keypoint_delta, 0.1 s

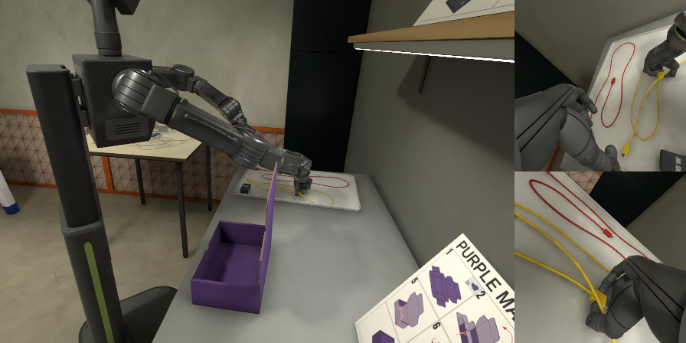R 190 570 1074, 0 100 0, 38 0 93, 6, tips 15 25 90, 15 50 91, 5 38 53, -9 35 47, -18 35 43. L -7 415 1158, 3 99 -13, -84 -5 -54, 33, tips 13 -7 94, 13 -69 92, 5 -37 62, -8 -34 56, -18 -33 50. Base. Camera 1392, 1 40 92, 100 -3 0

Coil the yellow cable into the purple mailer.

R500501500502500506497500495t500506498i501493497m500500500r500500500l500500500 L499530500513503514483501508t501489496i501510499m500501501r500500500l500500500 B500500500
